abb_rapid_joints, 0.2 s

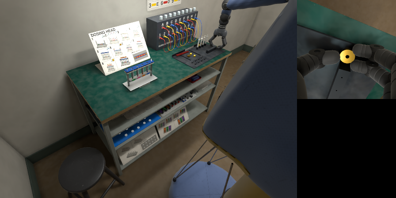R joints 110 76 -130 77 -71 9 -102, 636 -846 811, 0 0 -100, -97 -23 0, 18, tips 0 -22 159, 15 19 160, -15 18 160. Torso joints 667. Base. Camera 26 554 1474, 54 -49 -68, -67 -74 -1
MoveAbsJ [110.2,76.0,-130.0,77.1,-71.2,8.9,-102.2], vmax, fine, tool0;
g_MoveTo 18.5;
Set_thumb [0.0,-22.5,158.7];
Set_index [15.2,19.2,159.7];
Set_middle [-15.2,17.8,159.7];
Set_torso [666.8];
Set_base [0.0,0.0,0.0];

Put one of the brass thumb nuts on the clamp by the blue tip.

MoveAbsJ [110.1,76.0,-130.0,77.0,-71.2,8.9,-102.2], vmax, fine, tool0;
g_MoveTo 14.0;
Set_thumb [0.0,-19.3,157.5];
Set_index [15.2,16.3,158.9];
Set_middle [-15.2,17.5,159.3];
